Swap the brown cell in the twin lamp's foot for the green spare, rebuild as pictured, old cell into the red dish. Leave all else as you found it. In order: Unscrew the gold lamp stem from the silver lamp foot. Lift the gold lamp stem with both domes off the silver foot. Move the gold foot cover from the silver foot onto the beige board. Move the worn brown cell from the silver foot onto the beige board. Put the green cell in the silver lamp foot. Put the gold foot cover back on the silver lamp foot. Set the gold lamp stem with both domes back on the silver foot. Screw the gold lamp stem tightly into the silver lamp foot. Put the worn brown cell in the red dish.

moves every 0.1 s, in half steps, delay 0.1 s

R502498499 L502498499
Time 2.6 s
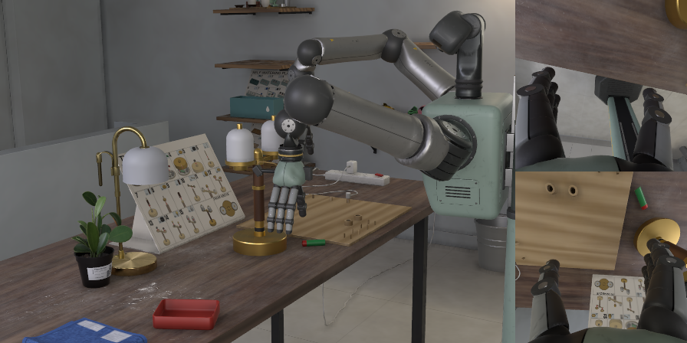C512 R531603796499600500459500409126t500425645i523574647m500574647r477574647e603528817 L519623693500600501541500591126t500576645i523426647m500426647r477426647e527543620

R505498503
R510500508e506494500
R516500514e517488502
R525498522e524484506
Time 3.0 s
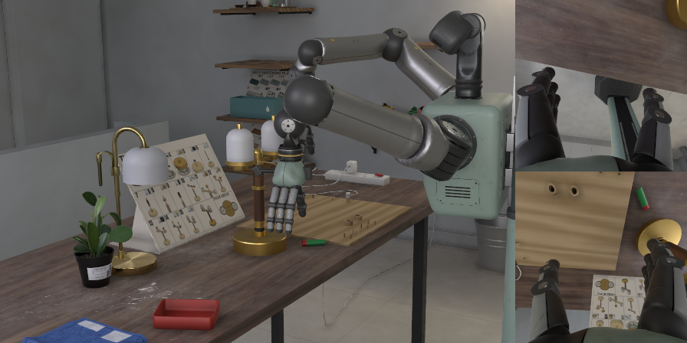C512 R532604797500600500459500409126t500425645i523574647m500574647r477574647e604527817 L519623692500600501541500591126t500576645i523426647m500426647r477426647e527543620

R530498527e531482506
R531498529e533482506
R525498524e526486503
R517498516e516488500
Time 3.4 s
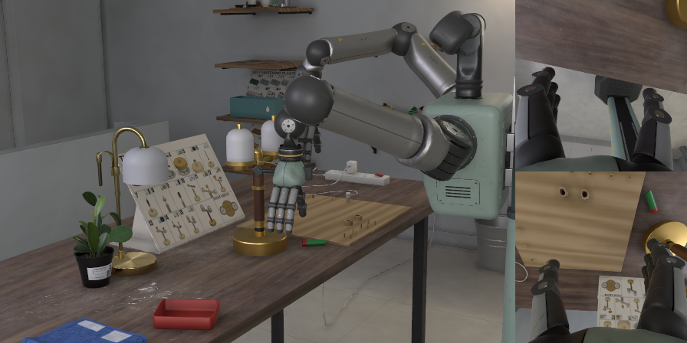C512 R538603803499600500459500409126t500425645i523574647m500574647r477574647e611523818 L519623692500600500541500591126t500576645i523426647m500426647r477426647e527543620

R510498508e508492498
R505500503
hold
hold
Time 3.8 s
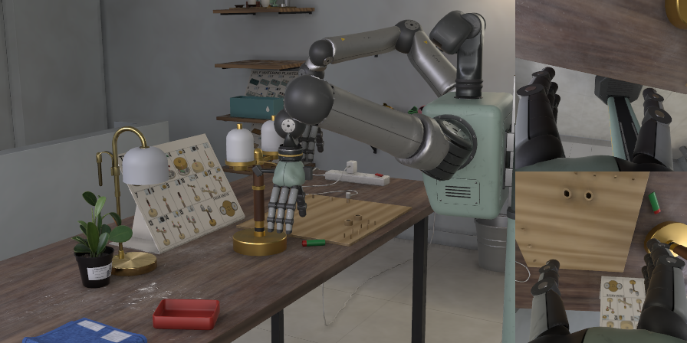C512 R539604804499600500459500409126t500425645i523574647m500574647r477574647e613521819 L519623692500600500541500591126t500576645i523426647m500426647r477426647e527543620

hold
hold
hold
R504496499
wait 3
R502496499 L502496499
R502490499e498494499 L502492499e499494502
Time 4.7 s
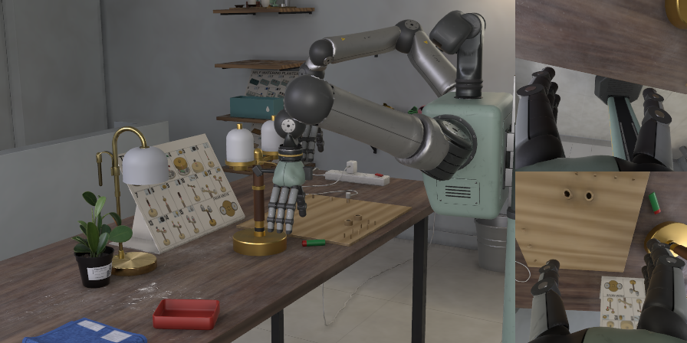C512 R539603804500600500459500409126t500425645i523574647m500574647r477574647e613521819 L519623692500600500541500591126t500576645i523426647m500426647r477426647e527543620

R504482499e498484499 L502484499e499484502
R504476499e496476499 L502474499e499476502
R502470499e496470499 L502468501e497470503
R502462499e496464499 L502462501e497464503
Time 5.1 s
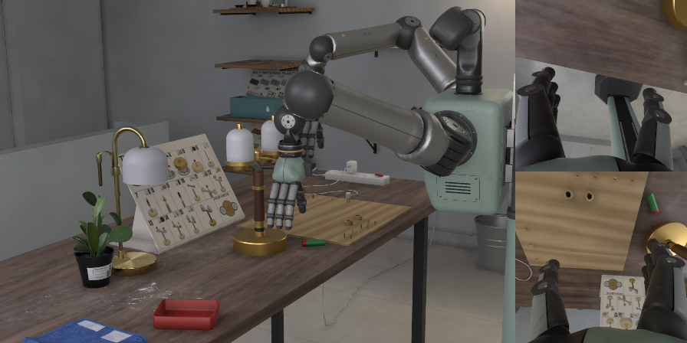C512 R540600804499600500459500409126t500425645i523574647m500574647r477574647e614518818 L519620692500600501541500591126t500576645i523426647m500426647r477426647e527540620

R502454499e496458499 L502454499e499458502
R502448499e497456497 L504448499e501454502
R504448499e497456497 L504448499e501454502
R504452499e497458497 L502452499e499456502
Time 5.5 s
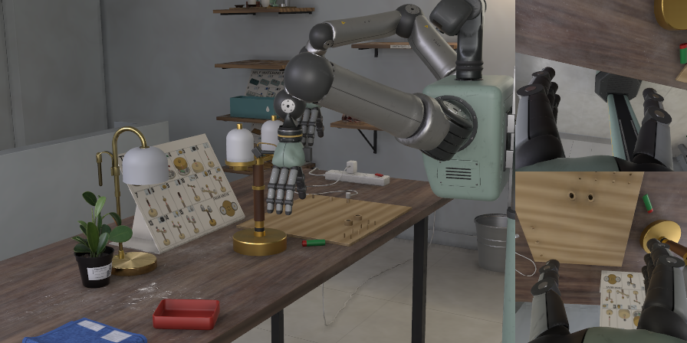C512 R539590804499600500459500409126t500425645i523574647m500574647r477574647e614508818 L519610693500600501541500591126t500576645i523426647m500426647r477426647e527531620

R502456499e496460499 L502456499e499458502
R502456499e495460497 L502456499e499458502
R502458499e496460499 L502458499e499460502
R502458499e496460499 L502456499e497460503
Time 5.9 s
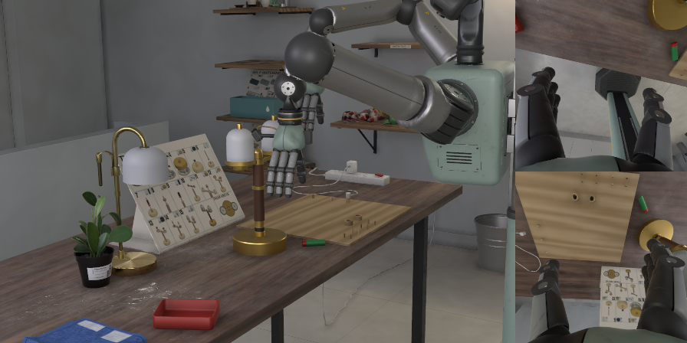C512 R540580804500600500459500409126t500425645i523574647m500574647r477574647e614499818 L519600692500600500541500591126t500576645i523426647m500426647r477426647e527521620

R502456499e496458499 L502456499e499458502
R502454499e495458497 L502454501e499456504
R502458499e496460499 L504458501e499460504
R502460499e496460499 L502458499e499460502
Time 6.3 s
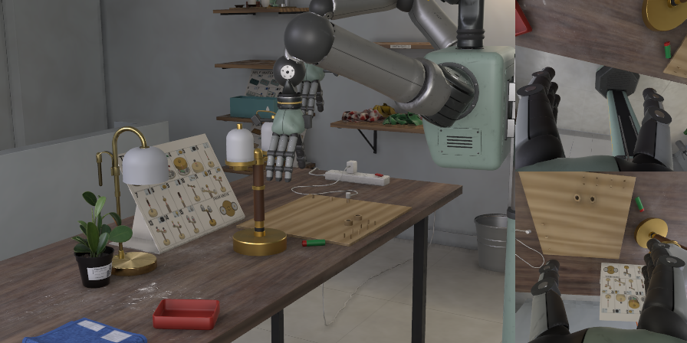C512 R539571804500600500459500409126t500425645i523574647m500574647r477574647e614490818 L519591693500600500541500591126t500576645i523426647m500426647r477426647e527512620

R504456501e496460499 L502456499e499458502
R504456499e496460499 L502458499e499460502
R502460499e496460499 L504460499e497460503
R502458499e496458499 L502456499e499458502
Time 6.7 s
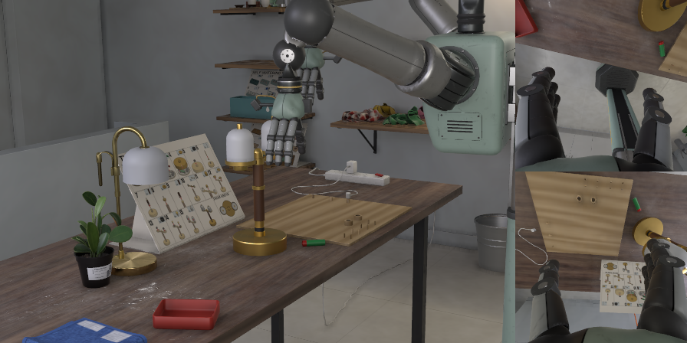C512 R540562804500600500459500409126t500425645i523574647m500574647r477574647e614481818 L519582693500600501541500591126t500576645i523426647m500426647r477426647e527503620

R504454499e496458499 L502454499e499458502
R504454499e495458497 L502454499e499458504
R502458499e496460499 L504458499e499460504
R502458499e496460499 L504458499e499460504
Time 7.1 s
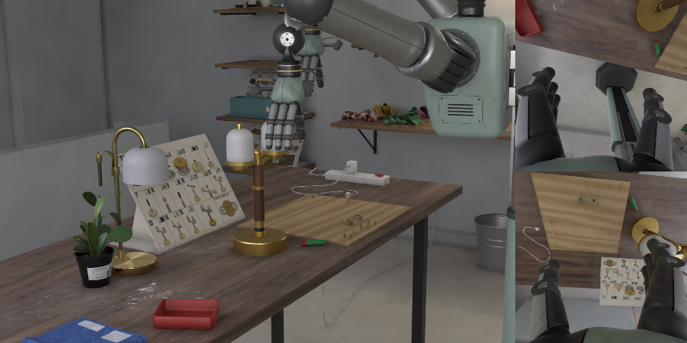C512 R540552804500600500459500409126t500425645i523574647m500574647r477574647e614471818 L519572692500600500541500591126t500576645i523426647m500426647r477426647e527494620

R502458499e496460499 L502458499e499458502
R502458499e496460499 L502458499e499458504
R504456499e496460499 L502456501e499458504
R504458499e496460499 L502458501e497460505
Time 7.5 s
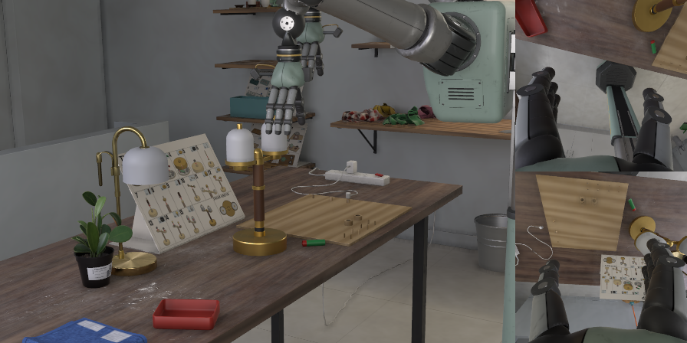C512 R539543804499600500459500409126t500425645i523574647m500574647r477574647e614462818 L519564692500600500541500591126t500576645i523426647m500426647r477426647e527484620

R504456499e495460497 L502456499e499460502
R502458501e495460497 L504458499e499460502
R502458499e496460499 L504458499e499460502
R502458499e496460499 L502458499e497460503
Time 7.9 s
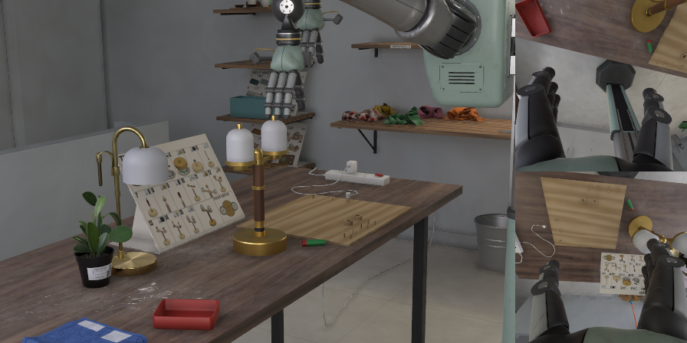C512 R539534804500600500459500409126t500425645i523574647m500574647r477574647e614453818 L519554693500600500541500591126t500576645i523426647m500426647r477426647e527475620

R504460499e494462500 L502460499e497460503
R504466499e494464502 L502466499e497462503
R502474499e494470502 L504474499e497468503
R502482499e494480500 L504480499e497480503
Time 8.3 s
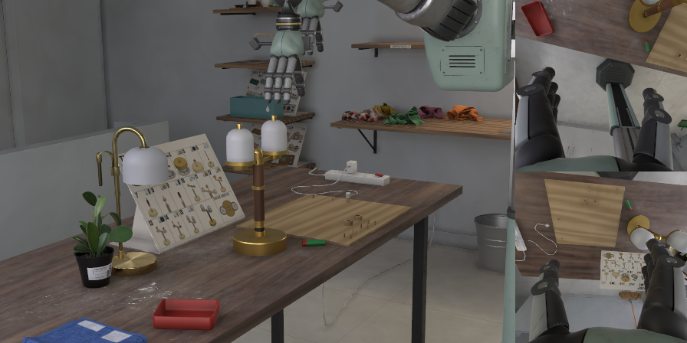C512 R540526804500600500459500409126t500425645i523574647m500574647r477574647e614444818 L519546693500600501541500591126t500576645i523426647m500426647r477426647e527467620

R504488499e496490499 L502488499e497490503
L502494499
R502496501
hold
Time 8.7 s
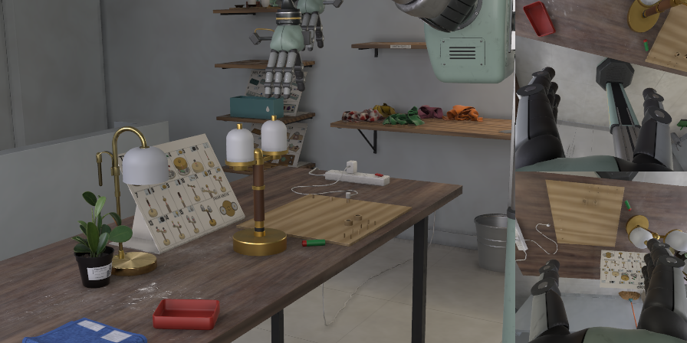C512 R540524804500600500459500409126t500425645i523574647m500574647r477574647e614441819 L519544693500600500541500591126t500576645i523426647m500426647r477426647e527464620

hold
hold
R499504502488498503500 L502506501501490496500t500497500i500503500m500503500r500503500e501496502
R489514507474498505500 L504518505503480487500t500493500i500507500m500507500r500507500e501496504
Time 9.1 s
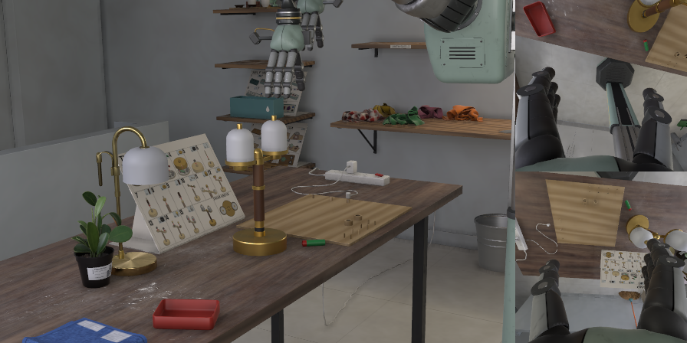C512 R539524804499600499459499409126t500425645i523574647m500574647r477574647e614441819 L519544693500600501540499591126t500576645i523426647m500426647r477426647e527464620

R479532516454496506500 L506534513506462476500t500490500i500510500m500510500r500510500e500500500
R471544522436492509500 L507548517510446466500t500489500i500511500m500511500r500511500e498508494
R466552528426490512500 L505556517510438460500t500490500i500511500m500511500r500511500e491534484
R462556527421492513500 L506560515511434458500t500492500i500511500m500511500r500511500e489562474
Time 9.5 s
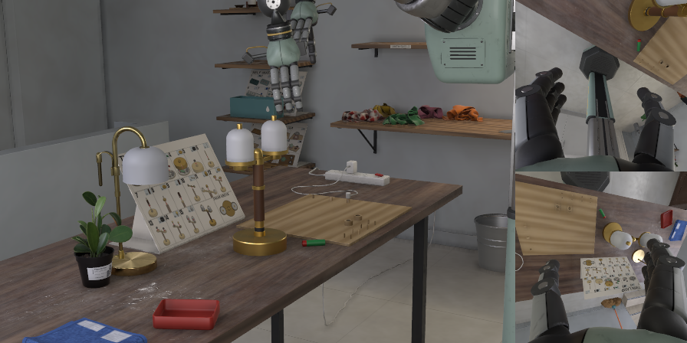C512 R534531807495592461464462415126t500425645i523574647m500574647r477574647e615452828 L520553695519598509508489599110t500565645i523438647m500438647r477438647e527464619

R463556523424494517500 L508562512509432456500t500494500i500511500m500511500r500511500
R465556518429496519500 L511560509507432457500t500494500i500511500m500511500r500511500
R472556512443502528500 L512552507503434458500t500494500i500511500m500511500r500511500
R481560505460512536500 L514546507500434454500t500492499i500510500m500510500r500510500
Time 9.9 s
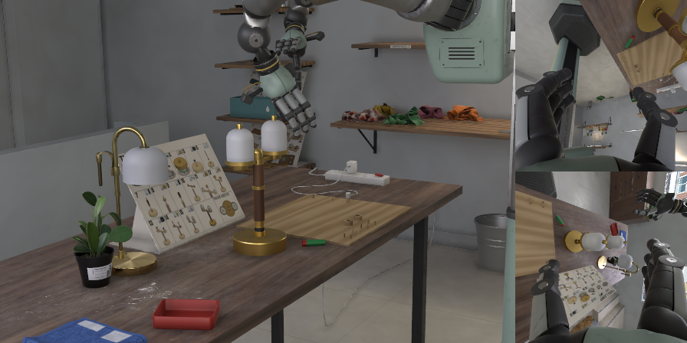C512 R524543811489557419475419446126t500425645i523574647m500574647r477574647e608475835 L521566699541586530455491589090t500558646i523450647m500450647r477450647e525478613

R490562501480528543500 L517542508498436453500t500492499i500505500m500505500r500505500
R493560496497540549500e630618545 L519538507493438452500t500491500i500504500m500504500r500504500
R495554497508552552500e648602534 L518536505490438449500t500490500
R496544493511558549500e637574515 L516536504490440449500t500493500i500506499m500506499r500506499
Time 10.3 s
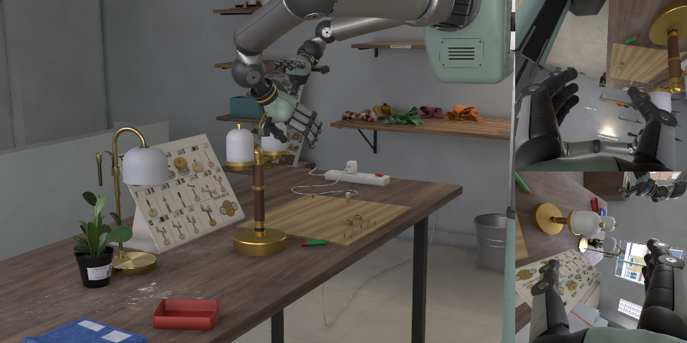C512 R521557812456539419494409459126t500425645i523574647m500574647r477574647e625502845 L524575702551571549420517557074t500549645i523458647m500458647r477458647e527492606

R496534495509564535500 L515538502490440449500t500501500i500501500m500501500r500501500
R497524497501568520500 L513538503490438447500t500500499
R501508502492572502500 L511538503487440445500t500498499
R504498505483574490500 L512536505485444446500t500496500
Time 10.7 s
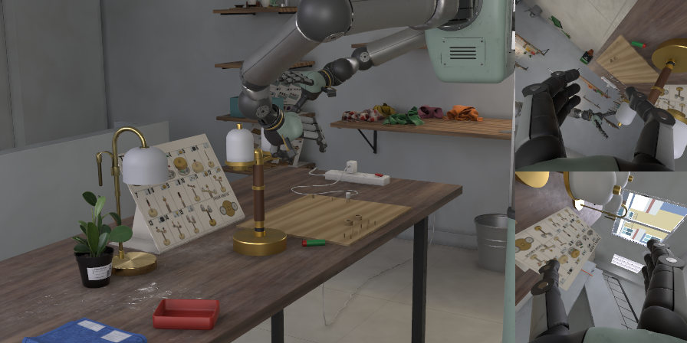C512 R519565812418530451493410457126t500425645i523574647m500574647r477574647e650513847 L527583703549555567418554516069t500546645i523460647m500460647r477460647e532502599

R506492509478576481500 L508536508484446442500t500497500
R507490511475574476500 L505536511484448440500
R506486513475572476500 L503536510483452436500e506530500
R503488510477566477500 L501534510483454436500
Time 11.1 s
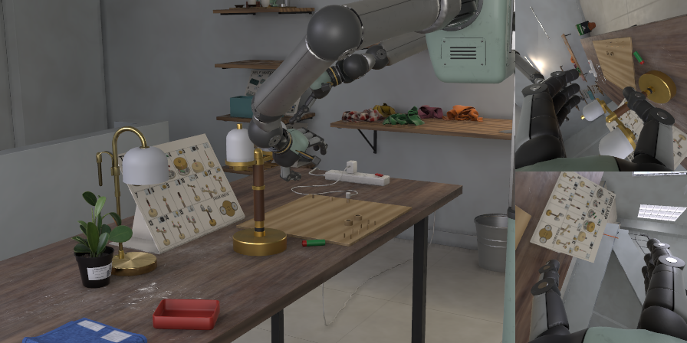C512 R520564816408539494462409486126t500425645i523574647m500574647r477574647e656513846 L528591706542543580450584481066t500543645i523459647m500459647r477459647e536510596

R502488508483550484500e457496503 L499534511482454434500
R501490504491532490500 L501534510482454434500
R502492501496516495500 L503534512482456434500
L503536512484456434500
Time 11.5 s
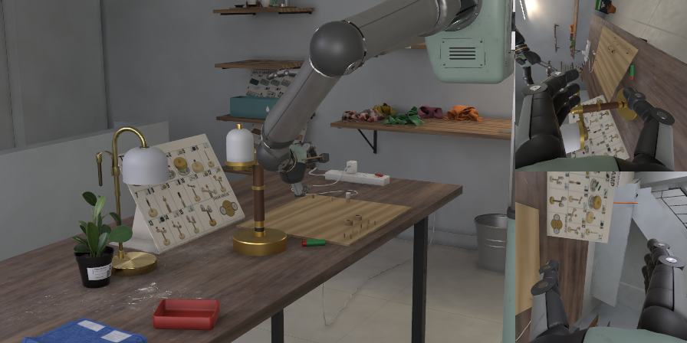C512 R520563818415549518452413510126t500425645i523574647m500574647r477574647e649513847 L527598708534535587506592461066t500543645i523459647m500459647r477459647e538517596

L506540513489458435500
L507544511494460433500
L509550510500460432500
L509554510506460432500
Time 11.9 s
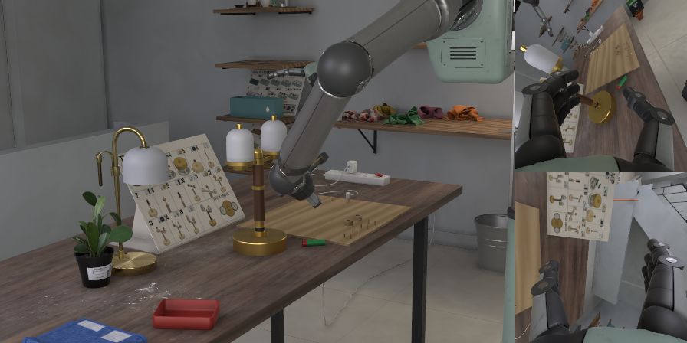C512 R520562819415550518451413510126t500425645i523574647m500574647r477574647e649513847 L528608711523527594561572465066t500543645i523459647m500459647r477459647e541527597

L513558511512460428500
L513558511513462432500e544586525
L516558512513462432500e550584526
L514552513512464439500
